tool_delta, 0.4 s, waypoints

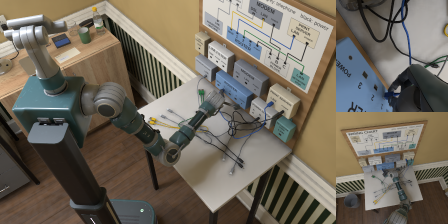R 190 1136 1077, 34 13 93, -20 98 -7, 0, tips 9 41 122, 16 60 126, 7 45 63, -10 43 56, -22 42 51. Base. Camera 1248, -6 76 65, 100 8 0

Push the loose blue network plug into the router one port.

R500499502501500499500t508514495i504478491m500500500r500500500l500500500 B500500500
